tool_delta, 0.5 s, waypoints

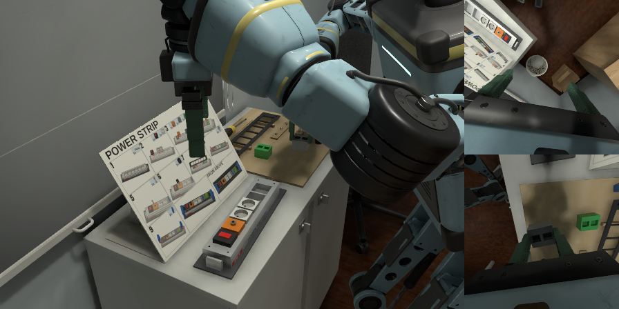R 192 642 1177, -1 100 0, -94 0 34, 45. L -55 293 574, 0 100 0, 1 0 -100, 110. Base. Camera 753, -1 51 86, 100 2 0

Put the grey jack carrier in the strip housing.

R681552500500501509490 L499500501 B500500500
